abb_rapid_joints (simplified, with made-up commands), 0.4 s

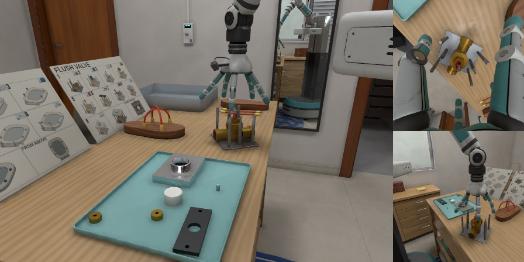R joints 5 46 98 0 35 47, 609 -48 155, 0 0 -100, 62 -79 0, 158, tips 0 -88 148, 109 -35 133, 51 70 148, -51 71 148, -104 -34 137. Torso joints 872. Base. Camera -31 593 372, 75 -56 -35, -60 -80 -1
MoveAbsJ [5.1,46.3,98.2,0.1,35.2,46.8], v10, fine, tool0;
g_MoveTo 158.1;
Set_thumb [0.0,-87.9,147.6];
Set_index [108.9,-35.2,132.9];
Set_middle [51.1,70.2,148.3];
Set_ring [-51.0,70.6,147.9];
Set_little [-103.6,-33.8,137.1];
Set_torso [871.8];
Set_base [0.0,0.0,0.0];

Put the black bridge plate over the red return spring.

MoveAbsJ [5.0,46.2,98.5,0.0,35.0,46.5], v10, fine, tool0;
Set_thumb [0.0,-83.7,147.0];
Set_index [112.9,-36.5,129.1];
Set_middle [51.2,70.9,146.6];
Set_ring [-51.3,70.9,146.5];
Set_little [-112.3,-36.4,129.4];
